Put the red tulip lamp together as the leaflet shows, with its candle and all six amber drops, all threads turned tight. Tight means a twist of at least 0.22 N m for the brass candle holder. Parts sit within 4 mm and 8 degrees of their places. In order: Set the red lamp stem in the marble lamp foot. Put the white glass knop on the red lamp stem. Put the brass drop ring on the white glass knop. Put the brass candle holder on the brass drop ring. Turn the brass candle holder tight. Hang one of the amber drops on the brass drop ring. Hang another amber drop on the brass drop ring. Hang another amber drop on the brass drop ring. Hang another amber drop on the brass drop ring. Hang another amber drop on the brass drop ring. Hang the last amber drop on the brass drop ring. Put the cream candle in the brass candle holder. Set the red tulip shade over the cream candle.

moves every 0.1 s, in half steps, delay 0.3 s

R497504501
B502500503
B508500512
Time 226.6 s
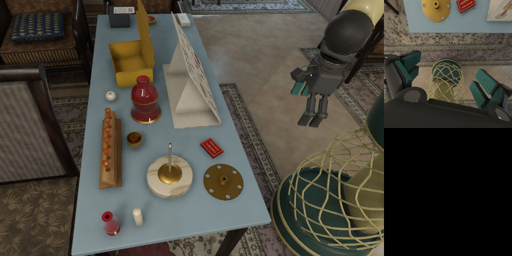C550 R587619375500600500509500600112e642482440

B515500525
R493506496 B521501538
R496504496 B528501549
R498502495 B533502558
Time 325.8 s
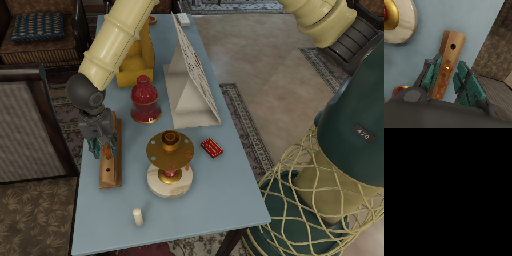C550 R445659360500600500402500479038e510527426

R503502499500500500463
hold
hold
R500500500
R500498500
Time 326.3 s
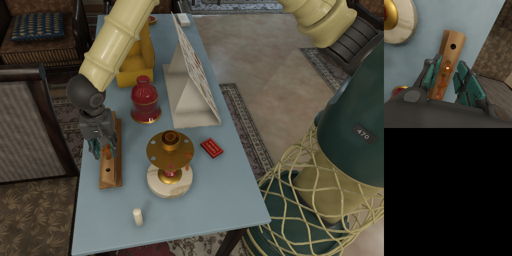C550 R445660360500600500402500479036e509527426

R500480500
R501460498
R503436499500502500500
R510420498500508500500
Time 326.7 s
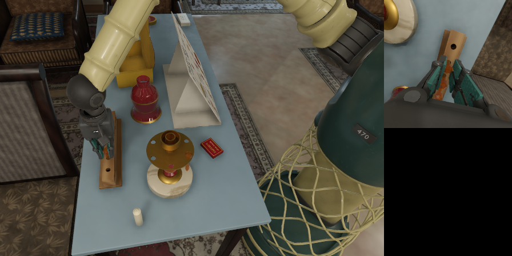C550 R445659360500600500402500479017e510527426

R535408502500522500500e548434521
R564408507502534501500e565418521
R588416521502544501500
R600428536501552498500
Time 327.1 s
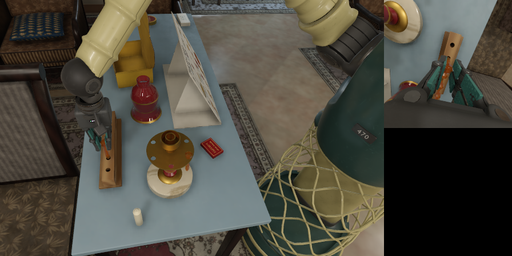C550 R446647360500600500402500482017e514520429

R604440547499558497500
R606448552501560498500
R611454550501560498500
R616458537501558498500
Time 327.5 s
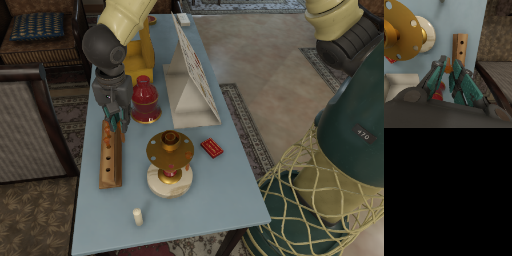C550 R462629364499600500401499513017e530502433

R614470505501554498500
R606482474501548498500e587448454
R582500451501540498500e558466442
R560510442501530498500
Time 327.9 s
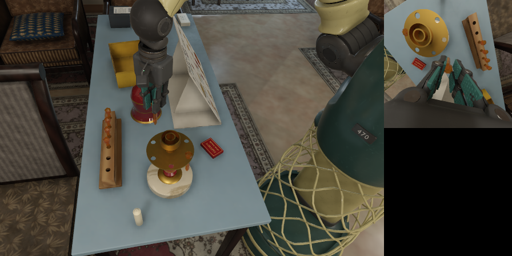C550 R486618374499600499416500554017e553484436

R536522453501520498500
R520526468499514497500
R509518482
hold
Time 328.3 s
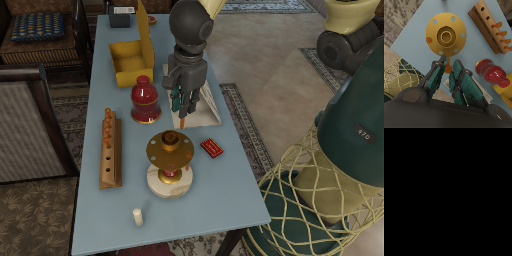C550 R504616365499600500435499576017e567476423

hold
hold
R498512499
R498524499
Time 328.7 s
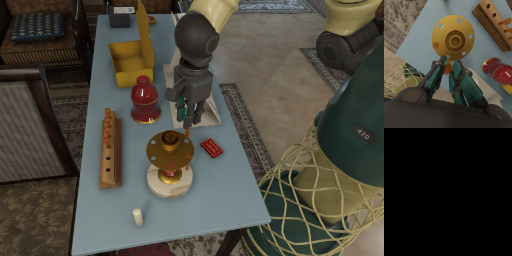C550 R507620361500600500440500580017e566476417

R498534499
R501540498
R503548499
R500552500
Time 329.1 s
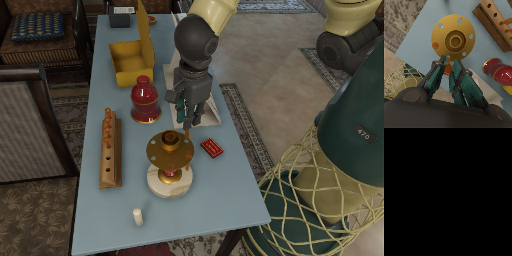C550 R506622361500600500440500580017e565477416

R500552500
R500548500
R502536501
R500524500
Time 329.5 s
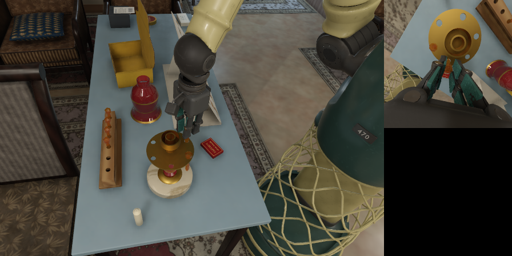C550 R506631361500600500440500580017e559480411

R502516501
R500512500
R500508500
R500506500
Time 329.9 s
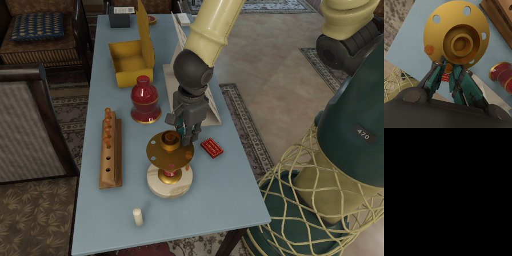C550 R506639361500600500440500580017e554483406

hold
hold
hold
hold
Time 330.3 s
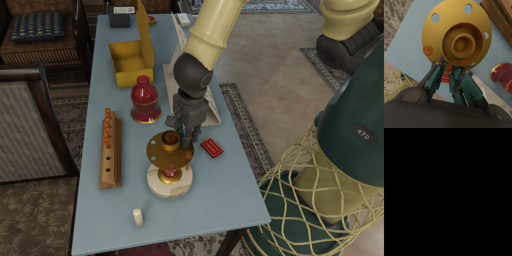C550 R506641361500600500440500580017e554484405

R500504500
hold
hold
R500504500500500500521
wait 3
R500492500
R500474500
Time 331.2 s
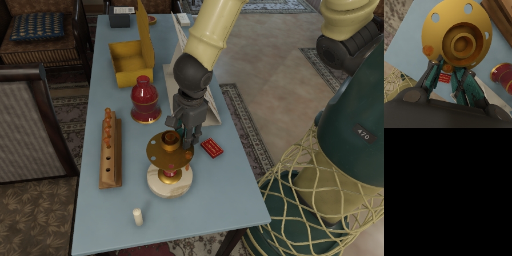C550 R506641361500600500440500580036e553484405

R500452500500498500500
R500432500500496500500
R479426505500488500500e529480568
R444430515500474500500
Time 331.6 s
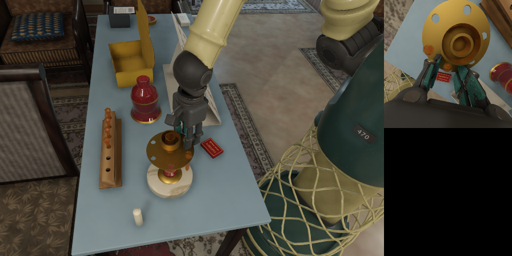C550 R506639361500600500440500580038e555483407

R410454525501460498500
R387484527501450498500
R379516523500446500500
R381538515500442500500
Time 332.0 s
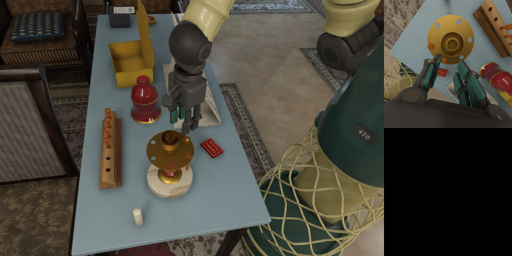C550 R501623363500600500432500573038e560479420

R388556510502440501500
R394570506501440503500
R399578506499444502500
R403578506499448502500
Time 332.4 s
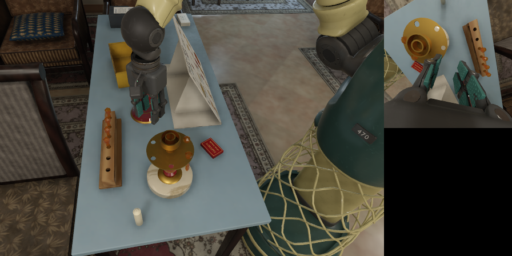C550 R477623368501600499409501542038e542491433

R414572507499456502500
R430566506501464503500
R449556504500474504500e460554505
R468546502498482504500e472540506
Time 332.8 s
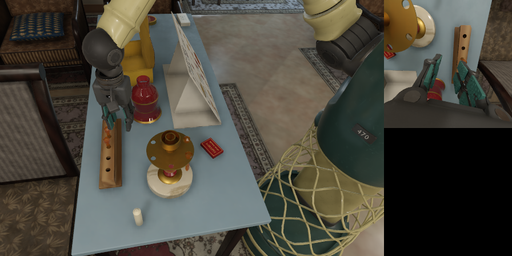C550 R455638369501600500400501501038e523510436

R481532502499490502500
R493518501
hold
hold
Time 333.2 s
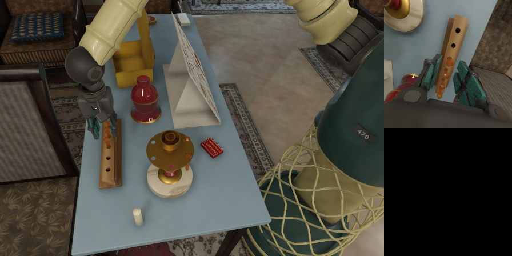C550 R443650370500600500402501481038e513522437

hold
R502512501
R503522499
R503530499
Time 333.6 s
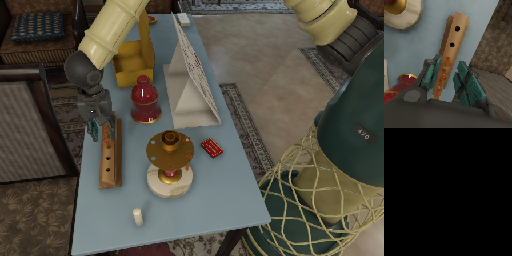C550 R442652371500600500402500479038e513524436

R501530498
R500526500
R502520501
hold
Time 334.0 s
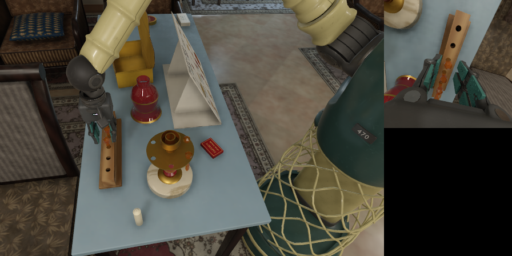C550 R443655371500600500402500479038e511525435

hold
R501500498
hold
hold
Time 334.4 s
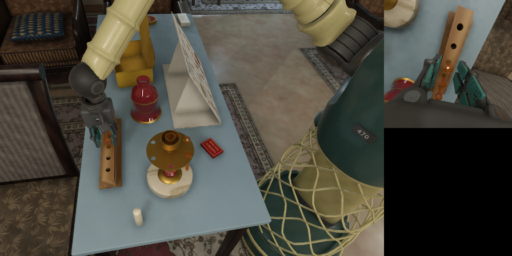C550 R443660371500600500402500479038e510527434

hold
hold
R501500498
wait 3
R500500500500498500462
hold
hold
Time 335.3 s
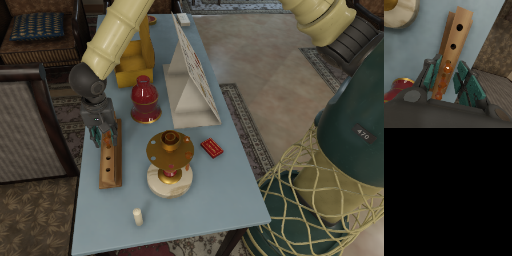C550 R443659371500600500402500479038e510527434

R503502499
hold
hold
R500492500
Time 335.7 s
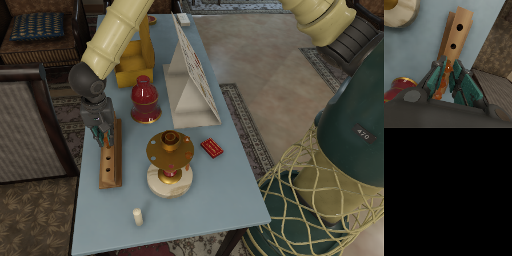C550 R443659371500600500402500479017e510527434

R500472500
R501448498
R504430497
R517418484500502500500e531456518
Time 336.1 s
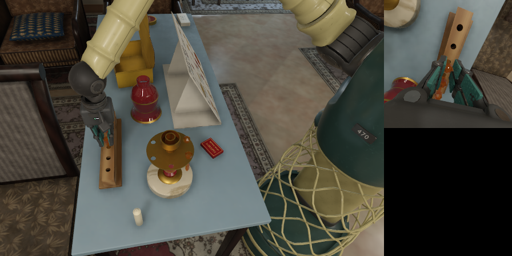C550 R443658371500600500402500479017e510527434

R539414466500504500500
R558416446
R570424430500504500500
R575434421501504498500
